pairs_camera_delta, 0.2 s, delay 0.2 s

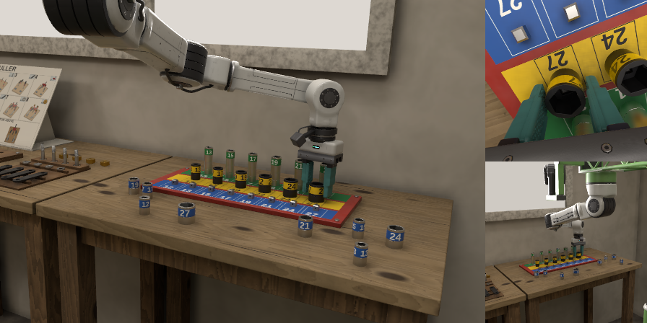R 180 67 1145, -4 97 24, -81 -17 56, 45. Base. Camera 356, 4 -97 -24

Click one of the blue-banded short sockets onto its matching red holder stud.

position x=-2 y=-42 z=-24 rotation rx=-0.6 ry=-2.3 rz=-0.2 | base forward=+0 left=+0 turn_left=+0.0
